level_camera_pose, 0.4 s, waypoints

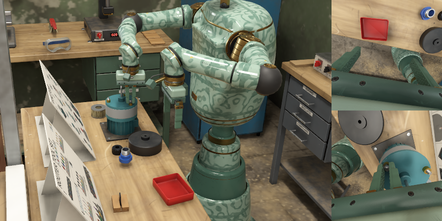R -112 816 1725, 0 100 0, -99 0 -12, 12. L 48 716 1396, 0 100 0, -29 0 96, 110. Base. Camera 979, 2 45 90, 100 -4 0
R472704681500600500401500488012 L512679599500600500471500596110 B500500500

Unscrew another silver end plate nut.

R472704682500600500445500416000
